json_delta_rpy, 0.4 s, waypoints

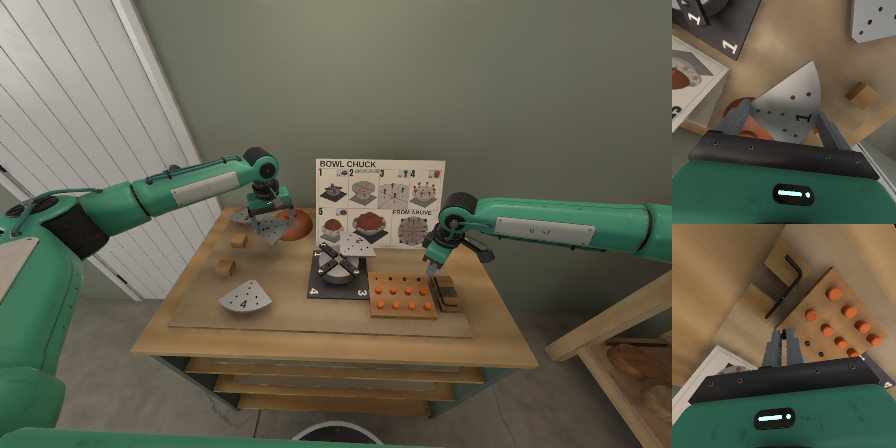R 538 -254 87, 1 0 -100, -78 63 0, 8. L 651 211 136, 0 1 -100, -39 92 1, 95. Base. Camera 140 3 606, 75 3 -66, 4 -100 0

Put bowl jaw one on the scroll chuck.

{"right": {"position": {"x": 0.1, "y": -0.3, "z": 0.4}, "rotation": {"roll": 0.0, "pitch": -0.1, "yaw": 0.0}, "grip": 0.00}, "left": {"position": {"x": -20.9, "y": -80.9, "z": 1.1}, "rotation": {"roll": -0.4, "pitch": 0.3, "yaw": -33.9}, "grip": 0.78}, "base": {"forward": 0.0, "left": 0.1, "turn_left": 0.0}}
